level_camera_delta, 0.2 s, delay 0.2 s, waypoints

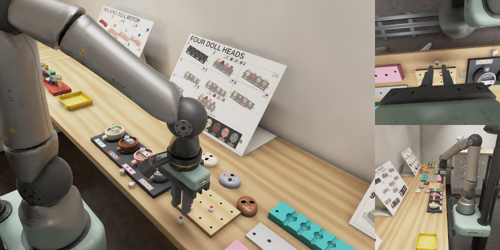R 12 499 485, 0 100 1, -68 -1 73, 21. Base. Camera 558, 3 52 86, 100 -5 0

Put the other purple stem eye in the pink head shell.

R501510500500500500500 B500500500
